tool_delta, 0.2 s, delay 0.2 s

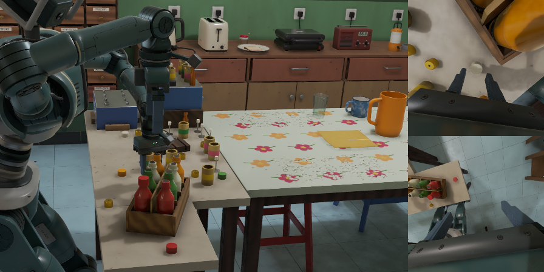R -88 410 1193, 0 100 0, 20 0 -98, 110. L -138 786 1757, -1 100 0, -85 0 -53, 44. Base. Camera 838, 2 35 94, 100 -5 0

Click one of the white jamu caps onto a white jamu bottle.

R500500500 L503500522 B500500500
